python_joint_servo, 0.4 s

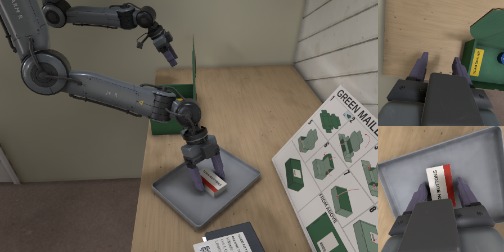R joints 0 15 -2 69 19 -58 54, 429 -477 843, 17 -42 -89, -93 -38 0, 69. L joints -5 7 -19 99 -5 -64 10, 472 126 962, 46 -12 -88, -27 -96 0, 57. Torso joints 661. Base. Camera 230 -1010 1455, 21 78 -59, 96 -28 -3
right.servo_j([-0.001, 0.268, -0.032, 1.208, 0.331, -1.015, 0.939])
right.gripper.move(0.069)
left.servo_j([-0.095, 0.121, -0.331, 1.736, -0.079, -1.115, 0.172])
left.gripper.move(0.057)
torso.move(0.661)
base.move(0.000, 0.000, 0.000)

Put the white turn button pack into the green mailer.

right.gripper.move(0.039)
